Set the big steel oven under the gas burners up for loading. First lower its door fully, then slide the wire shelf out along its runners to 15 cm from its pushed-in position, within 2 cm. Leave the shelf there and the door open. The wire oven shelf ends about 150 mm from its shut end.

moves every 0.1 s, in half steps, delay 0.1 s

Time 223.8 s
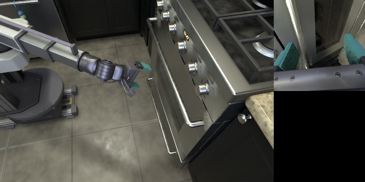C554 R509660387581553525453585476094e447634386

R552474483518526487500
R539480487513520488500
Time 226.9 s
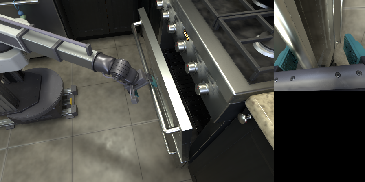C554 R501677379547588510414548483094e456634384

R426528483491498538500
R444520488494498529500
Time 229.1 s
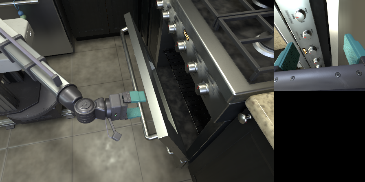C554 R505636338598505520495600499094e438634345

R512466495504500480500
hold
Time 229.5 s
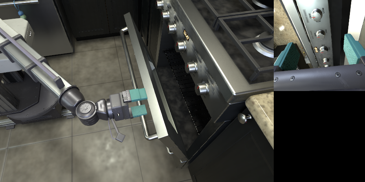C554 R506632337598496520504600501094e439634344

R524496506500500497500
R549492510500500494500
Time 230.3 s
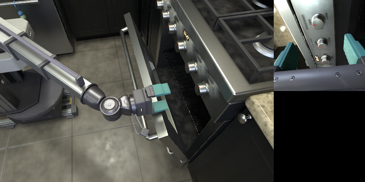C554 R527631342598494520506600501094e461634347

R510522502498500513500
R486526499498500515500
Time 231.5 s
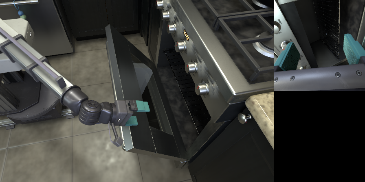C554 R500659337584551517450586490093e440634344

R465558491490500540500
R472554493492500539500
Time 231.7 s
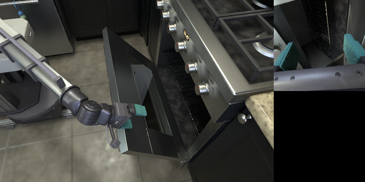C554 R497663336578560516441580488093e441634344

R479544494492500534500
R486532496494500527500
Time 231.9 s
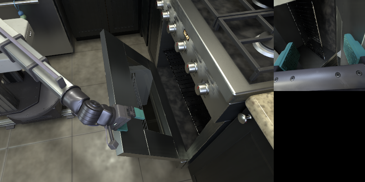C554 R494669335568572514429569486093e442634345

R493518498
hold
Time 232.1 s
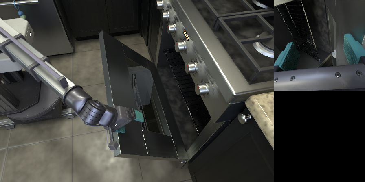C554 R493671335563577513425564485093e444634345

R499502499500498500500
hold
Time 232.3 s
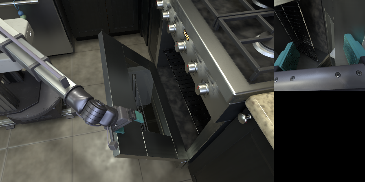C554 R493671335563577513425564485093e444634345

hold
R501500499
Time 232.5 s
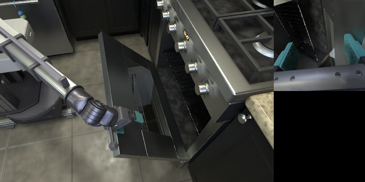C554 R493672335562577513424564485093e444634345

R501506499e499506501
R501516499e499516501
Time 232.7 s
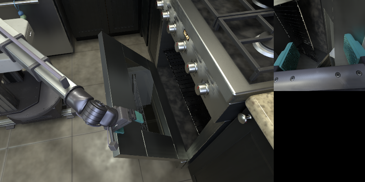C554 R493673335562577513424564485093e444635345

R500526500e499528501
R500536500e499536501
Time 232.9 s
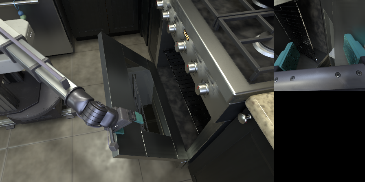C554 R493676335562577513424564485093e444637344

R500544500e499544501
R503552500e501548501
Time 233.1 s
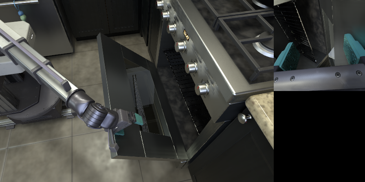C554 R493679335562577513424564485093e444641345

R503558500e504548502
R503560500e504548502
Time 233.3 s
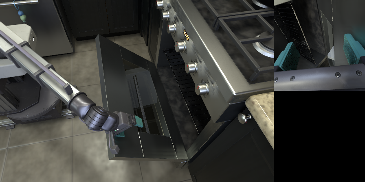C554 R493684335562578513424563485093e444646345

R503560500e501548501
R503556500e499548501
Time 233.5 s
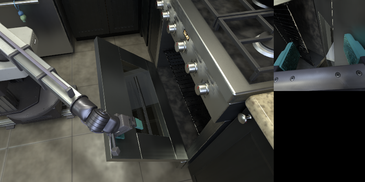C554 R493690335561578513423562484093e444651345

R501558501e499548501
R503556500e500548503
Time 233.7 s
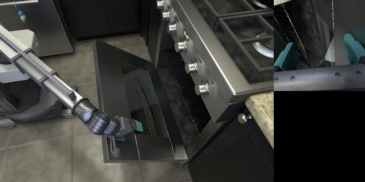C554 R493695335561578513423562484093e444657344

R503556500e500548503
R503554500e499548501
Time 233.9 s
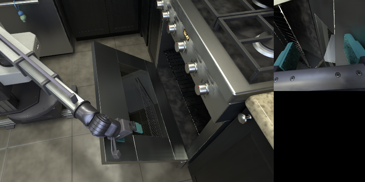C554 R493700335561579513423562484093e444661344

R503556500e500548503
R503556500e500548503
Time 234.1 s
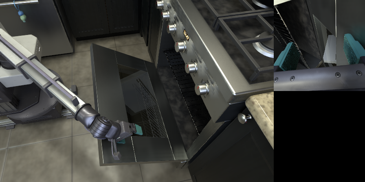C554 R493706335561578513423562484093e444667344

R503556500e500548503
R503556500e500548503
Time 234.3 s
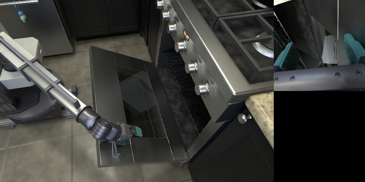C554 R493710335560579513423562484093e444672344

R504554502e500548503
R506556500e500548503
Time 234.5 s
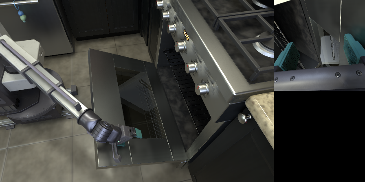C554 R493716335560579513423562484094e444677344

R506554500e500548503
R503554500e500548503
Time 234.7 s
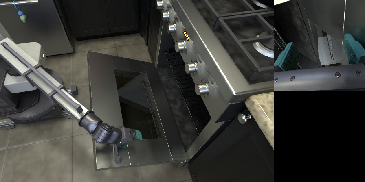C554 R493720335560579513423562484094e445682344

R504554502e500548503
R504554502e500548503
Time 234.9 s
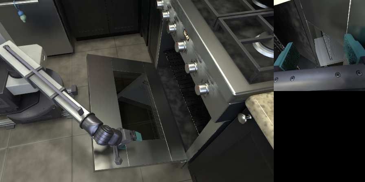C554 R493726335561579513423562484094e444687344

R506554500e500548503
R503554500e499548501
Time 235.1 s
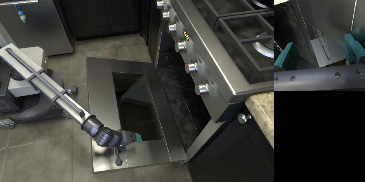C554 R493731335561579513423562484094e444691345

R503554500e499548501
R504550502e499548501
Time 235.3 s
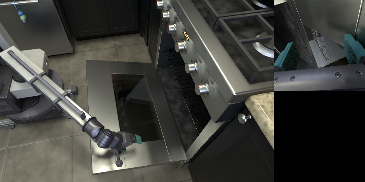C554 R493736335561578513423562484094e444697345

R506542500e496548501
R506530500e497536500
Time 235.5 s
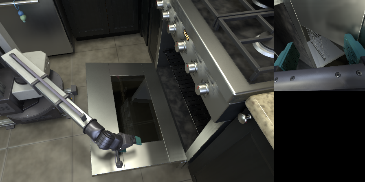C554 R493740335561578513424563484094e444702345

R506518500e499522501
hold
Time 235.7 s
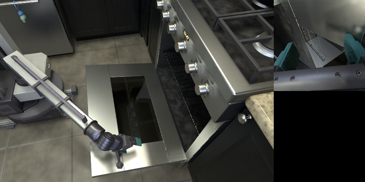C554 R493742335562578513424563484094e444704345

hold
hold
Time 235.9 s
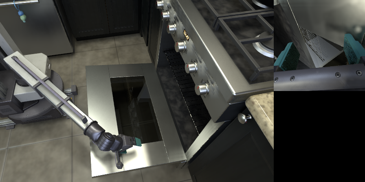C554 R494742335562577513424564484094e444704345

hold
hold
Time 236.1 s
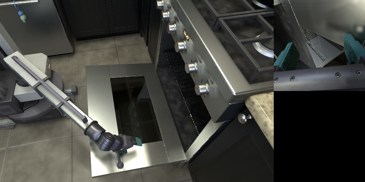C554 R494742335563577513425564485094e444704345

hold
R480508496498500507500
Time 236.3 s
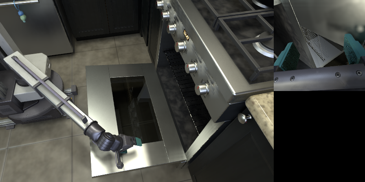C554 R494742335563577513425564485094e444704345

R458518492496500517500
R431526486496500525500
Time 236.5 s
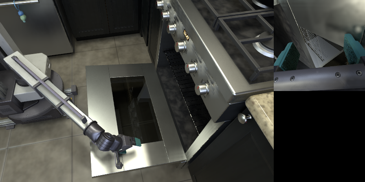C554 R491743334560579512422561484092e443704345

R409532482494500532500
R399530480494500532500
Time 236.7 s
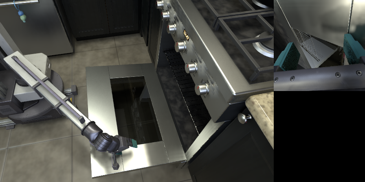C554 R480746332549586510415550483093e439704344

R396526479494500532500
R396522479494500529500
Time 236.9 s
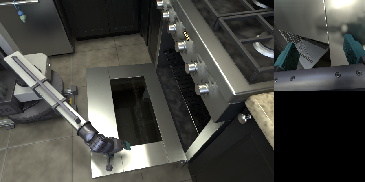C554 R472748330543590509412543482093e433704343

R399518480494500527500
R413514483496500522500
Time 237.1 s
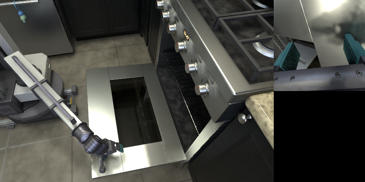C554 R462750328535594507408535481093e428704343

R433510487498500515500
R462506493498500510500
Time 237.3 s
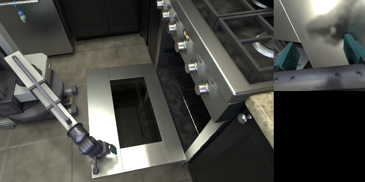C554 R454751327528596506406529481093e424704342

R483502496
hold
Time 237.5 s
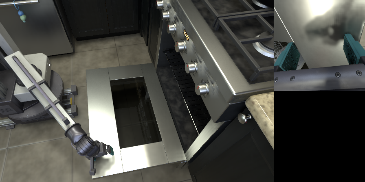C554 R453751327527596505406528481093e423704342

hold
R525496516502500490500
R550490536503500482500
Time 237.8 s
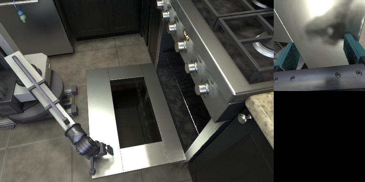C554 R454751327527596505406528481094e423704343

R579484556506500473500
R592478568506500468500
